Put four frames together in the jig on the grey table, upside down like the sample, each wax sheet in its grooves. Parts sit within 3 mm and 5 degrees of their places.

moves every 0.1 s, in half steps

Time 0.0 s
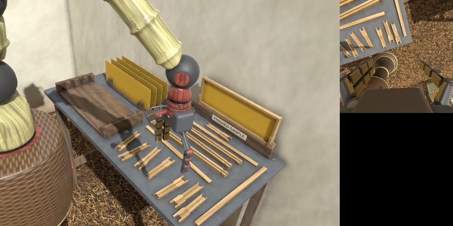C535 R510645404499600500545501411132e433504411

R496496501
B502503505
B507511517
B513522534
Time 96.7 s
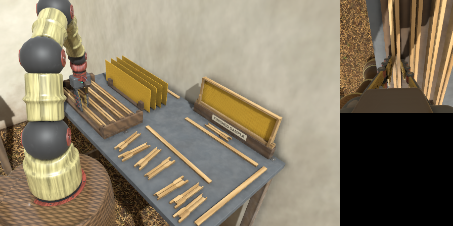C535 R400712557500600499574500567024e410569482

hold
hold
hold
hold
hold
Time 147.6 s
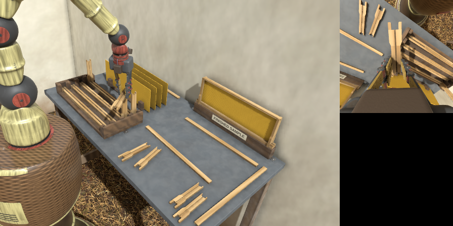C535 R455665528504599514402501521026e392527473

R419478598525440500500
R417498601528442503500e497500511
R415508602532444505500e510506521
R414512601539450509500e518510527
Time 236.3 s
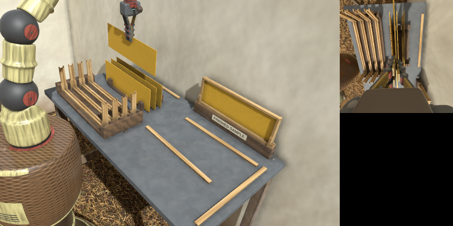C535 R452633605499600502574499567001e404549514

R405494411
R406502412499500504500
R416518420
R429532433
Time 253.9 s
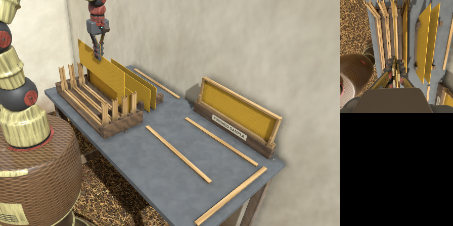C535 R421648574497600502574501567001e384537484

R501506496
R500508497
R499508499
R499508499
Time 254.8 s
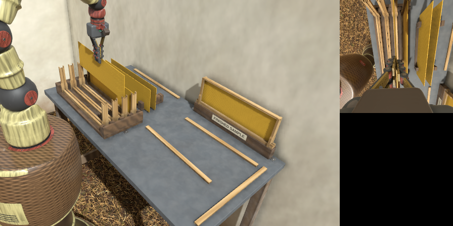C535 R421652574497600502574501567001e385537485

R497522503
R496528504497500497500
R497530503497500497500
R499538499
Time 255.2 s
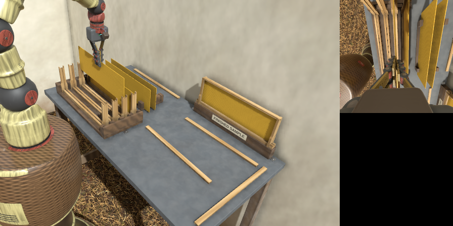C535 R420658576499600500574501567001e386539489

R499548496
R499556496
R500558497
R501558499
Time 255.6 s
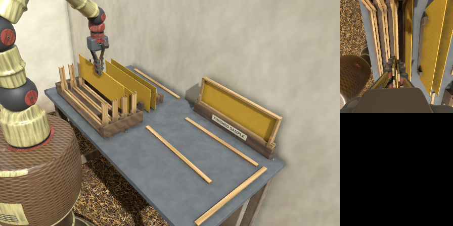C535 R420670575499600500574501567001e388542494

R501552499
R500538497
R499524496
R499518496
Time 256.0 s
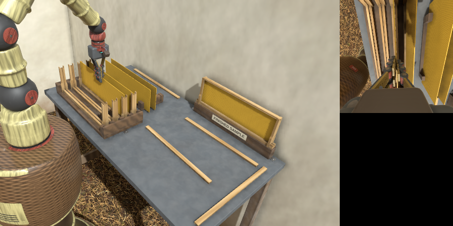C535 R420680575499600500574501567001e389545498

R500514497
R501506499
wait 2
R500498497500500500514
hold
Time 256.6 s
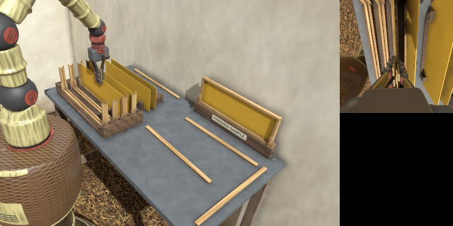C535 R420682575499600500574501567001e390546499

hold
hold
hold
hold
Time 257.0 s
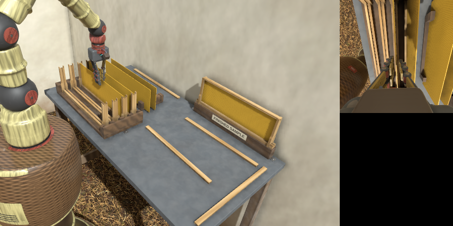C535 R420682575499600499574501567018e390546499

hold
hold
hold
hold
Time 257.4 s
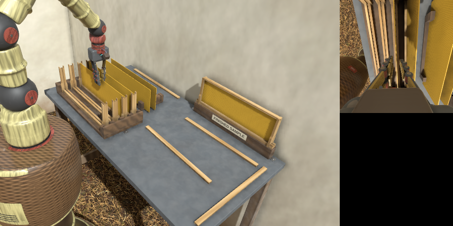C535 R420682575499600499574501567020e390546499

hold
hold
hold
hold
R499476499
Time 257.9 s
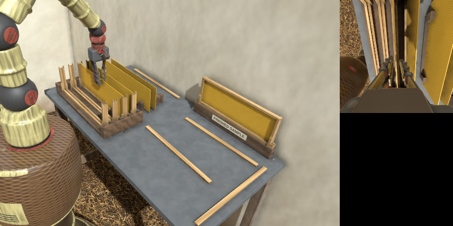C535 R420682575499600499574501567020e390546499

R503452500
R515432513
R531428526500500500503
R557440550500500500503
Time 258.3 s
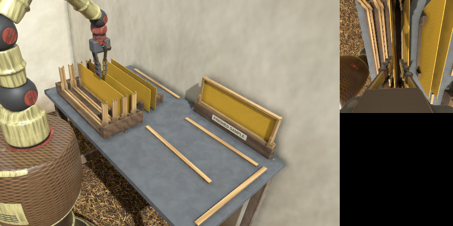C535 R423670578500600500574500567020e389543497

R577460568500500500503
R585474576499500501503
R587480575500500500503
R585482573
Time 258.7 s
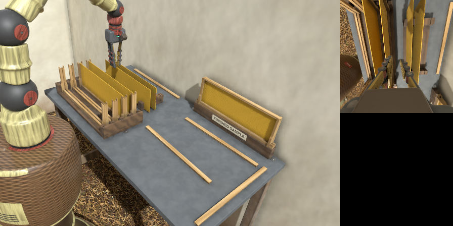C535 R440664594499600499574502567023e399548509

R582486570
R573504563
R559522552
R534534529
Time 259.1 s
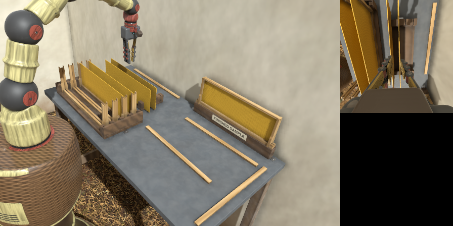C535 R456665608498600499574502567023e409558522

R510534507
R496520496
hold
hold
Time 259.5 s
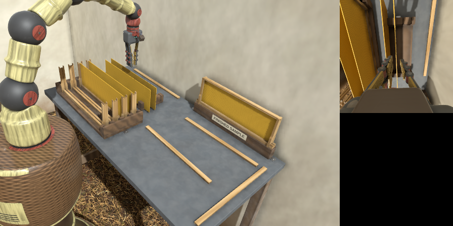C535 R458670610499600500574501567023e410560524

hold
hold
hold
R496496499
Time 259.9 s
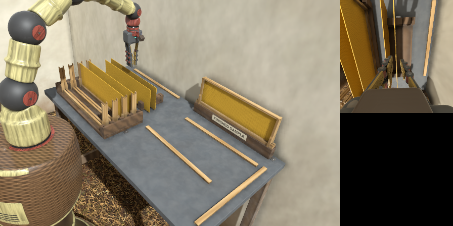C535 R458670610499600500574501567023e410560524

hold
hold
hold
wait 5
R497520497
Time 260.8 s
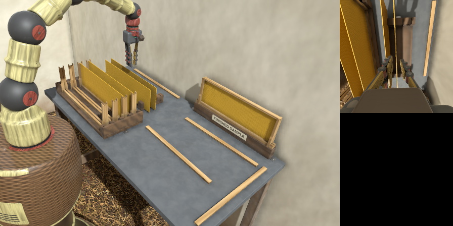C535 R457670610499600500574501567023e410560524

R497546497
R499564499
R499562499
R497550497
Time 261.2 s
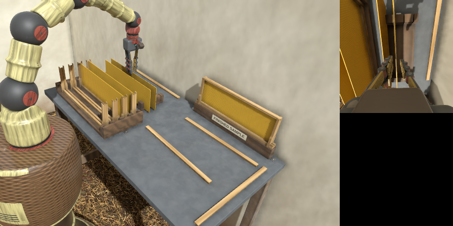C535 R457682610499600499574501567023e412565527

R497532497
R497512497
R497502497
R499498499
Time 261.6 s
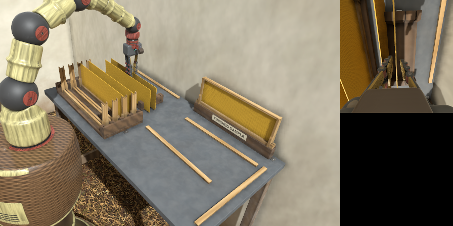C535 R457687610499600500574501567023e412567528

hold
hold
hold
R497496497499500499477
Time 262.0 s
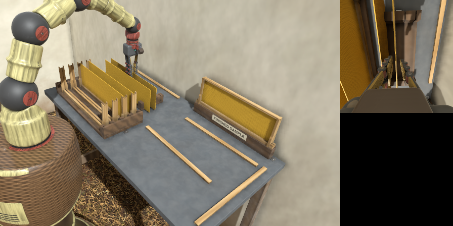C535 R457687610499600500574501567023e412567528

hold
hold
hold
hold
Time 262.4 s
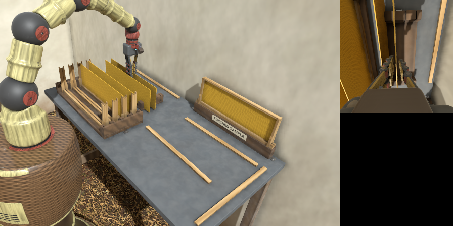C535 R457687610500600499574501567012e412567529

hold
hold
hold
hold
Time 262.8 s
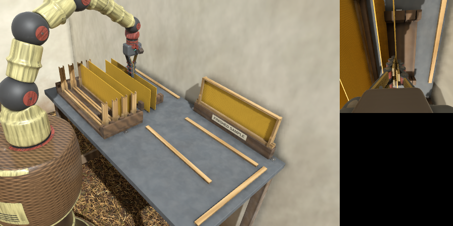C535 R457687610500600499574501567002e412567529

hold
hold
hold
R499472499
R499446499
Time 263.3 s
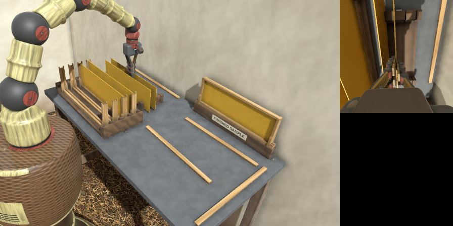C535 R457686610500600499574501567001e412566528

R497414497
R496394496
R493380493
R486378488
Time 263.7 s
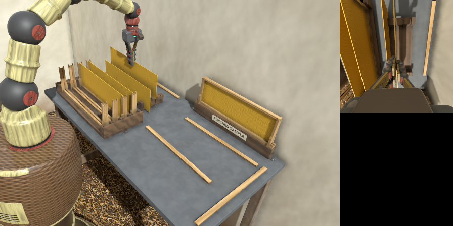C535 R457666609500600499574500567001e409558523

R478380480501500501500
R465384470
R451396455
R437412441
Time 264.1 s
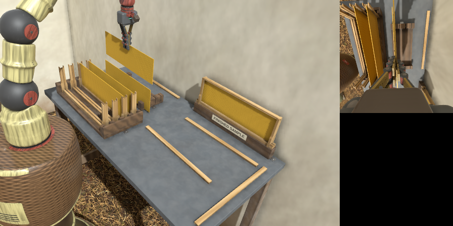C535 R450642603500600501574500567001e402547512

R425438428
R415462421500500503500
R411482417
R409494415500500503500
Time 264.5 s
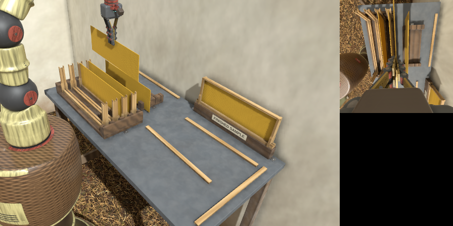C535 R433633587499600502574499567001e390537493

R409500415
R413506417
R423518427500500503500
R439534440
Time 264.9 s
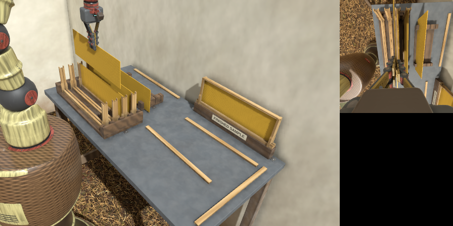C535 R414635570499600502574499567001e380533475

R465542464
R489540486
R501522499
hold
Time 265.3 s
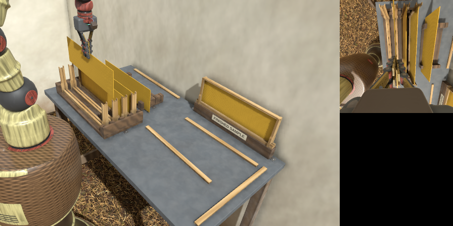C535 R410643566498600502574500567001e379533473

R500496494
hold
hold
hold
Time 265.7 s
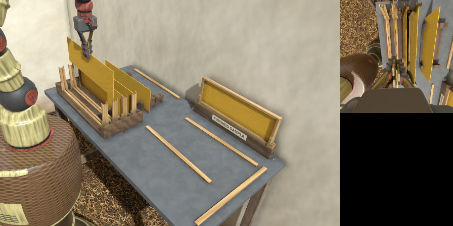C535 R410643566498600502574500567001e379533472

R503498500
R504498499
hold
hold
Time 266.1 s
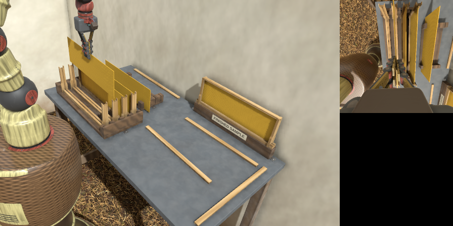C535 R410643566498600502574500567001e379533473

hold
hold
hold
hold
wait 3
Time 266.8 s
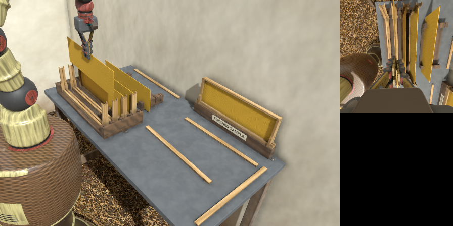C535 R410643566498600502574500567001e379533473

R501500499
R501506499
R501508499
R501508496
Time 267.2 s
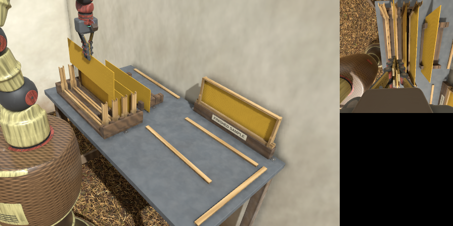C535 R410645566498600502574500567001e379534473

R501508496
R501508496
R501506496
R503506494
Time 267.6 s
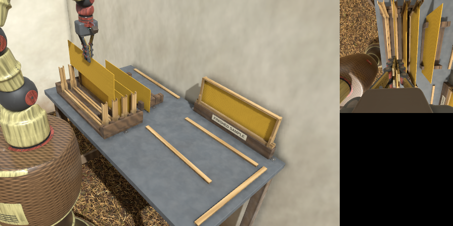C535 R410647566498600502574500567001e379534474

R506506494
R504506496
R500508497
R499508499
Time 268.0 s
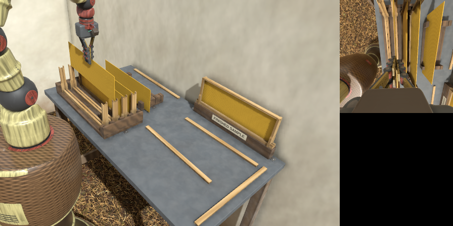C535 R411649565498600502574500567001e380534475

R499508499
R499508499
hold
R500500497
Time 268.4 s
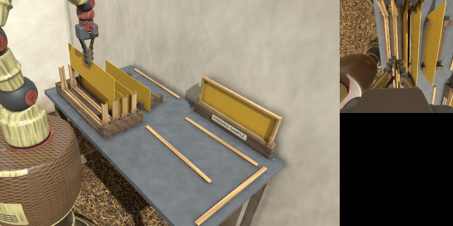C535 R410651566498600502574500567001e380535476

hold
hold
R500510500
R499522501496500499500
R497530503
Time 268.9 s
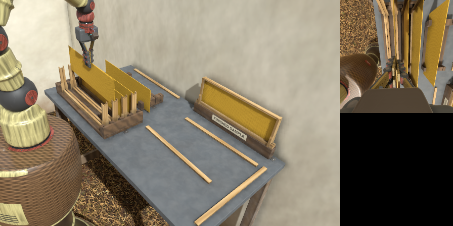C535 R410655566499600500574501567001e381535478

R497530503497500497500
R499538499
R500546497
R501556496
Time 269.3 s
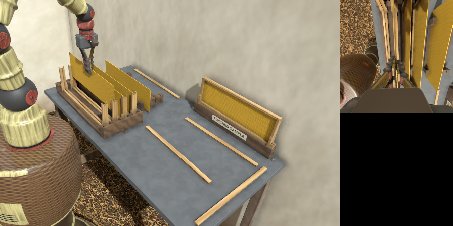C535 R410665567500600499574501567001e382537483

R501560499
R500560497
R500552497
R500536497
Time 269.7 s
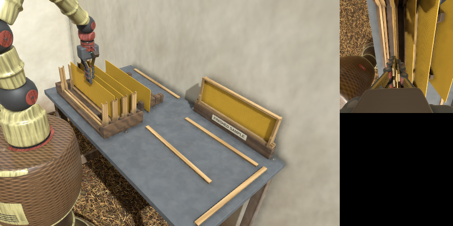C535 R410678566500600499574501567001e384541489

R500524497
R500516497
R500514497
R501506499
